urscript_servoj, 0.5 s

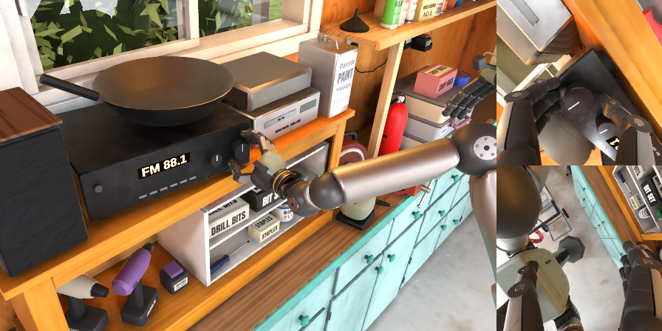R joints 162 10 -118 69 78 107 -20, 331 38 223, 9 26 -96, 89 -46 -4, 126, tips 0 -75 145, 23 74 147, 0 74 147, -23 74 147. L joints 145 -15 138 102 48 -45 137, 761 314 75, 99 -15 0, 10 69 -72, 58, tips 0 38 145, 23 -37 147, 0 -37 147, -23 -37 147. Torso joints 945. Camera 134 930 614, 58 -60 -55, -70 -71 3
servoj([2.8275, 0.1713, -2.0674, 1.2070, 1.3582, 1.8722, -0.3573]) # right
rq_move(0) # right
set_thumb([0.000, -0.075, 0.145]) # right
set_index([0.023, 0.074, 0.147]) # right
set_middle([0.000, 0.074, 0.147]) # right
set_ring([-0.023, 0.074, 0.147]) # right
servoj([2.5241, -0.2570, 2.4153, 1.7763, 0.8462, -0.7798, 2.3882]) # left
rq_move(138) # left
set_thumb([0.000, 0.038, 0.145]) # left
set_index([0.023, -0.037, 0.147]) # left
set_middle([0.000, -0.037, 0.147]) # left
set_ring([-0.023, -0.037, 0.147]) # left
set_torso([0.945])

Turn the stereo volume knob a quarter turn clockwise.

servoj([2.5245, -0.2572, 2.4150, 1.7772, 0.8466, -0.7800, 2.3877]) # left
rq_move(194) # left
set_thumb([0.000, 0.024, 0.143]) # left
set_index([0.023, -0.027, 0.146]) # left
set_middle([0.000, -0.026, 0.146]) # left
set_ring([-0.023, -0.027, 0.146]) # left
